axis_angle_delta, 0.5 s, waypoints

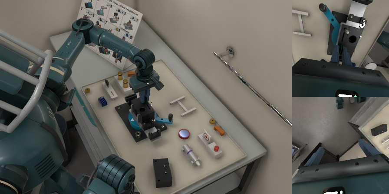R 371 -189 1168, 0 0 -100, 0 100 0, 110. L 354 393 980, 0 -1 -100, -82 -57 1, 11. Base. Camera 469 -504 1935, -8 69 -72, 99 12 0

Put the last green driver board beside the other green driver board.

left position: 0.0 0.0 0.2; rotation: 0.64 -0.26 0.72 0.6; gripper: 2.1
base: 0.0 0.0 0.0
